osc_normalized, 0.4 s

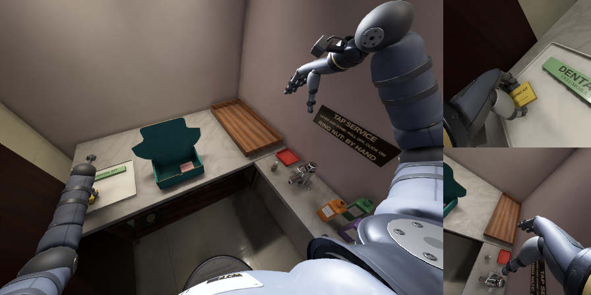R 479 -378 1243, 0 0 -100, 100 0 0, 96, tips 15 -12 123, 21 106 124, 4 106 125, -13 107 122, -28 104 102. L 577 501 819, 0 0 -100, -2 -100 0, 48, tips 15 -15 124, 21 -77 125, 4 -77 125, -12 -78 121, -28 -80 109. Base. Camera 126 -22 1490, 65 -18 -74, -27 -96 0

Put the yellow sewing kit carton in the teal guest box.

[0.000, 0.000, 0.000, 0.000, 0.000, 0.000, -1.00, 0.000, 0.000, 0.000, 0.000, 0.000, 0.000, 0.000, 0.000, 0.000, 0.000, 0.000, 0.000, 0.000, 0.000, 0.000, 0.003, -0.002, 0.050, 0.000, 0.000, 0.000, 0.34, 0.000, -0.019, -0.003, 0.000, 0.023, -0.004, 0.002, 0.010, -0.003, -0.004, 0.005, 0.001, 0.001, 0.024, 0.000, 0.000, 0.000, 0.000]
